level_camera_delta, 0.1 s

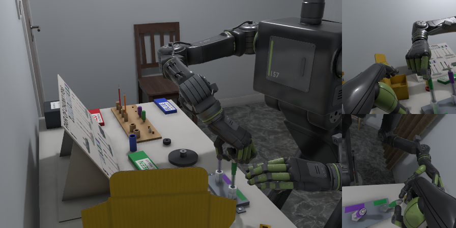R 160 481 780, 0 100 1, 94 0 -35, 8, tips 17 30 106, 18 64 108, 7 44 74, -10 40 66, -22 39 59. L 219 479 696, -72 61 32, 69 66 30, 96, tips 15 12 123, 21 -106 124, 4 -106 125, -13 -107 122, -28 -104 102. Base. Camera 600, 0 40 92, 100 1 0

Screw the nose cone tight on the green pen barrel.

R502501499500448500501t500500500i500500500m500500499r500500500l500500500 L500500500500500500500 B500500500
